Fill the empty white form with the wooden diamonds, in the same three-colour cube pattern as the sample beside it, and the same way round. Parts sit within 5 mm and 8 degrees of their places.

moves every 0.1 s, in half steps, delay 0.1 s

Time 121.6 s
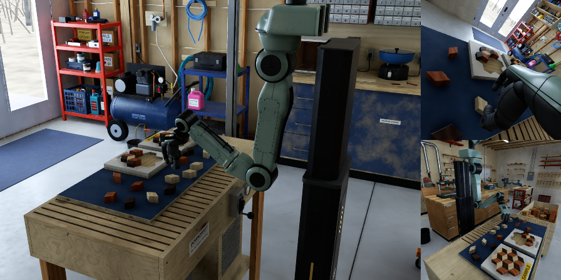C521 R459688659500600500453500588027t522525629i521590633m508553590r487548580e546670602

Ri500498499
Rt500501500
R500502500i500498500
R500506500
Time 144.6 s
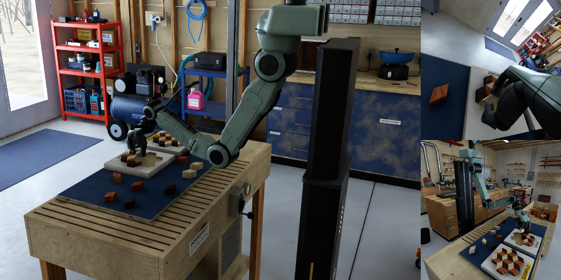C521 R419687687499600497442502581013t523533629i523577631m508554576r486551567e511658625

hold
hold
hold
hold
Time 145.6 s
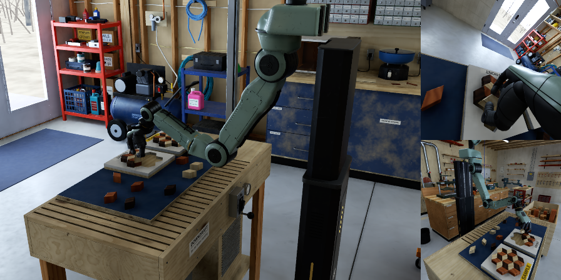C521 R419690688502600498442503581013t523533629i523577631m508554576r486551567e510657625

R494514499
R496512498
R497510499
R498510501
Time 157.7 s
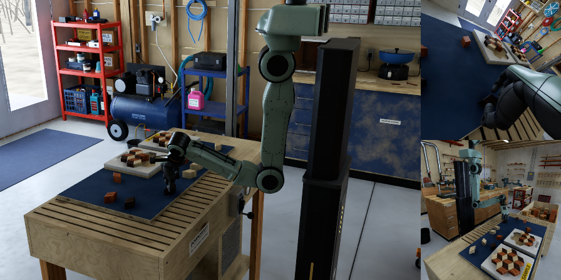C521 R459700633500600500472500596018t522530628i523583630m508552589r486549579e553670599

Rt500502499i500497499m500500499r500500499
Rt500499500i500499500m500500501r500500499
Rt500502500i500498500m500500499r500500499
Rt500502501i500498501m500500501r500500501
Rt500504501i501496501
Rt500504500i501495500
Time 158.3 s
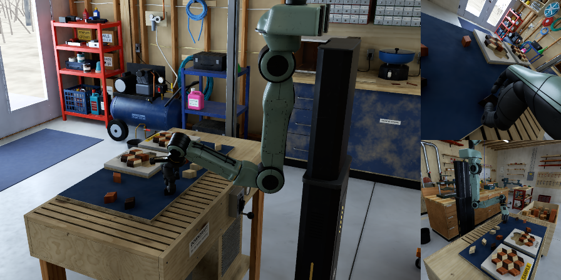C521 R459700633500600500472500596014t522532629i523579631m508552590r486549580e553670599

Rt500504500i501495500
Rt500499499i500499499
Rt500501498i500497498m500500498r500500499
Rt500504498i500494497m500499496r500500496
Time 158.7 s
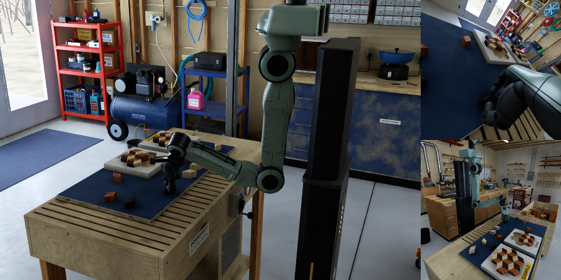C521 R459700633500600500472500596013t522532629i524577631m508552589r486549580e553670599

Rt501506498
Rm500500496r500500496
Rt500507497i501492497m500500496r500500497
Rm500500496r500500497
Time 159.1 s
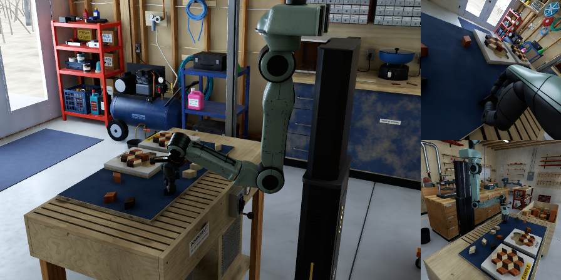C521 R459700633500600500472500596012t523533629i523577631m508552584r486549575e553670599

Rm500500496r500501497
R500496500
R500480500m500500496r500501497
R499460503
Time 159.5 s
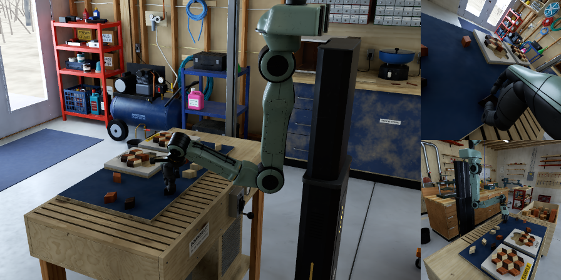C521 R459699633500600500472500596012t523533629i523577631m508552580r486550572e553670599

R494446513500494500500m500501497r500501497
R488442526500486500500
R478460554499474498500
R468482580497462499500m500501499r500501498
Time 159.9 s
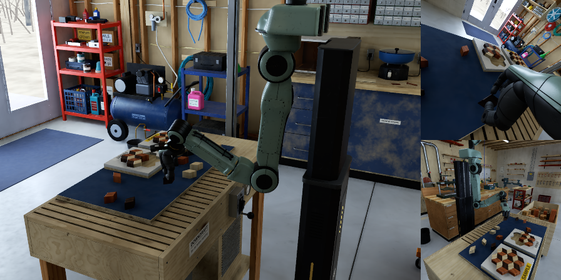C521 R457688638500600500464500593012t523533629i523577631m508553577r486551569e548670600

R462494593498456501500
R462498596501454502500
R461500599501454502500
R460502604499450503500
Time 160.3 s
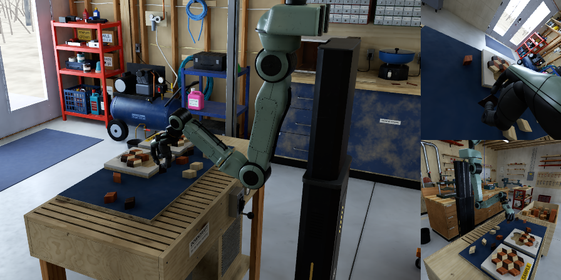C521 R449687658501600499435502576013t523533629i523577631m508554576r486552567e541670604

R457500611499446503500
R455500612499448503500
R456500609499448503500
R461500599501452502500
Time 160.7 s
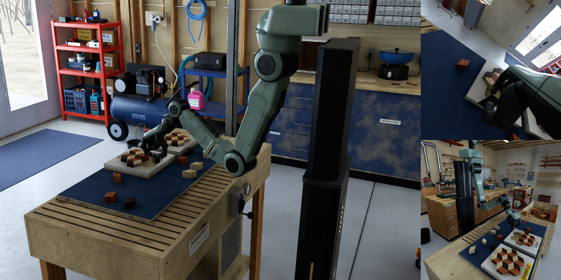C521 R438687685502600498408502539013t523533629i523577631m508554576r486552567e525663625

R465500586501458502500
R468500580499462503500
R470500572499466503500
R473502565499470503500
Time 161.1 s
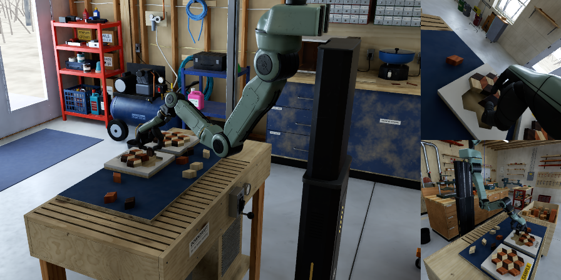C521 R430687703502600498401502510013t523533629i523577631m508554576r486552567e514652644

R476504558500472500500
R481502545500478500500
R487502532501486502500
R494504516501492502500
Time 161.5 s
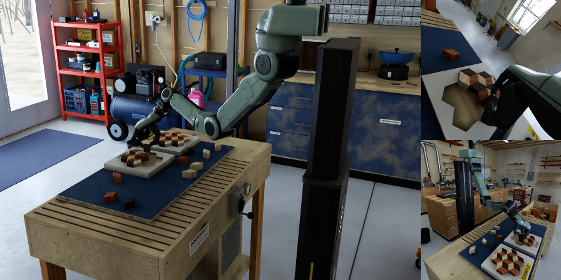C521 R426687714502600498400502493013t523533629i523577631m508554576r486552567e508640656

hold
hold
hold
hold
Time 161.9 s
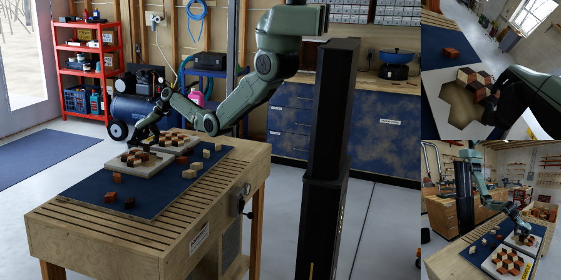C521 R426688714502600498400501491013t523533629i523577631m508554576r486552567e508640656

hold
hold
R499506498506498501500
R501512497509498504500
R501514497507498503500t499506497
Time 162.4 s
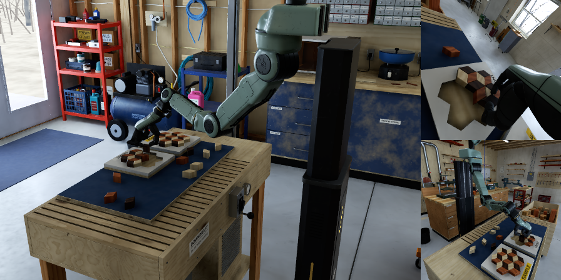C521 R425689714500600501400500491013t523533629i523577631m508554576r486552567e509641655

R499516498
R497514499
R497514499
R498512501
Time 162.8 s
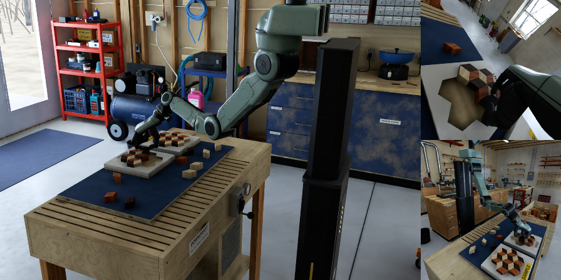C521 R425692714500600502401500490013t522534629i523578631m508554576r486552567e509642654

R500510500
R500508500
R500508500
R497506499
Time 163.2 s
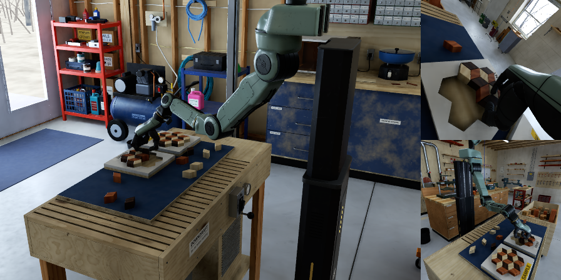C521 R425695714500600502401500490013t522534629i523578631m508554576r486552567e509642654

R494504499
hold
hold
R500500500
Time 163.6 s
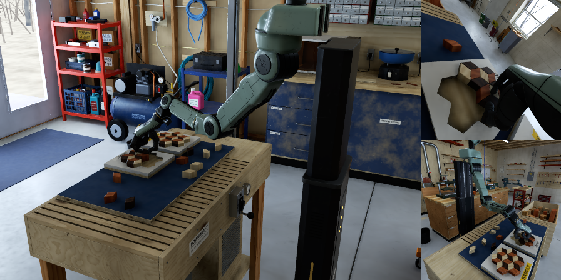C521 R424695714500600502401500490013t522534629i523578631m508554576r486552567e508642654

hold
hold
R500502500t500504498i501493497
R500504500t500501499i500498499
Rt500499500i500501500
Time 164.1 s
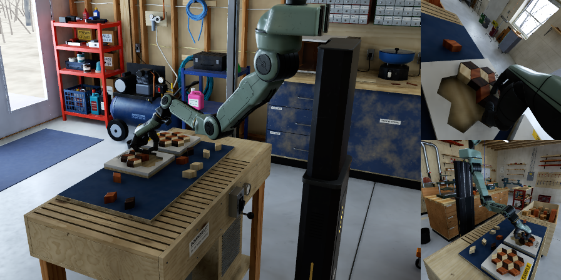C521 R424696714500600502400500490013t522534629i523578631m508554576r486552567e508642654

R500496500
R503484501t500498500i500502500
R508472502t500497500i499504500m500499504r500498504
R538472507500504500500t500494500i499506499m500500507r500497507
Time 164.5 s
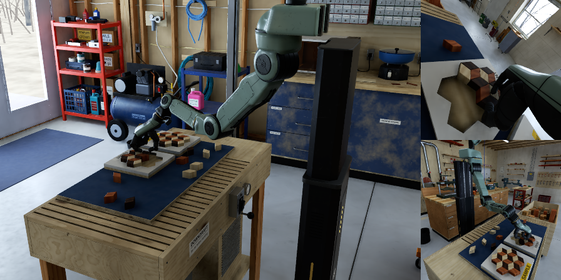C521 R425693714500600503400500490015t522532629i523579631m508554576r486551567e509642654

R571480511499508498500t500496500m500500507r500498509
R605492516497512499500m500500507r500499507
R627498521498514501500m500499506r500500505
R635502523497514499500m500499505r500500503
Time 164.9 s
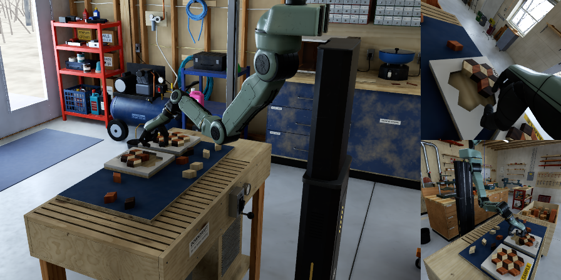C521 R443690717500600502400500497022t522527629i522584630m508553585r486549577e521650651

R637502524497514499500m500500503r500500502
R637502524499514498500
R634504521498514497500
R622510520496512498500
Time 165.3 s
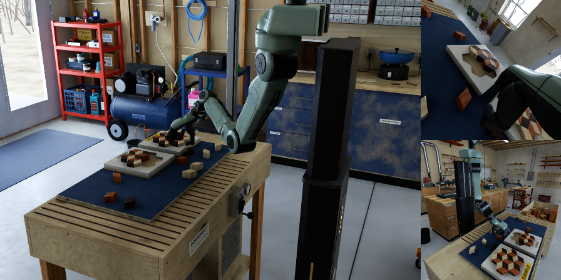C521 R473690723499600502400499508022t522527629i522585630m508553589r486548579e536657647

R606520518497510499500
R577528513499508498500
R546532506
R521524503
